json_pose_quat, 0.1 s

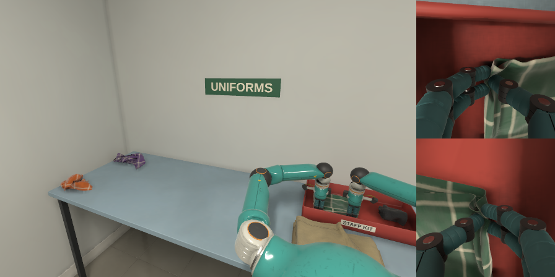R 655 -79 36, 25 0 -97, -97 1 -25, 0, tips 0 -10 145, 12 3 147, -12 7 146. L 650 58 34, 24 -1 -97, 97 -1 24, 0, tips 0 12 145, 12 -2 146, -12 -2 146. Base. Camera -459 89 735, 84 44 -32, 45 -89 -3
{"right": {"position": [0.655, -0.079, 0.036], "rotation": [0.087, -0.697, 0.706, -0.089], "gripper": 0.000, "thumb": [0.000, -0.010, 0.145], "index": [0.012, 0.003, 0.147], "middle": [-0.012, 0.007, 0.146]}, "left": {"position": [0.650, 0.058, 0.034], "rotation": [0.086, 0.705, 0.699, 0.083], "gripper": 0.000, "thumb": [0.000, 0.012, 0.145], "index": [0.012, -0.002, 0.146], "middle": [-0.012, -0.002, 0.146]}, "base": [0.000, 0.000, 0.000]}

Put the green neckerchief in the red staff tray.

{"right": {"position": [0.656, -0.080, 0.036], "rotation": [0.087, -0.697, 0.707, -0.089], "thumb": [0.000, -0.001, 0.141], "index": [0.012, -0.004, 0.143], "middle": [-0.012, 0.002, 0.143]}, "left": {"position": [0.651, 0.058, 0.034], "rotation": [0.086, 0.704, 0.700, 0.083], "thumb": [0.000, 0.003, 0.141], "index": [0.012, 0.004, 0.143], "middle": [-0.012, 0.002, 0.143]}}
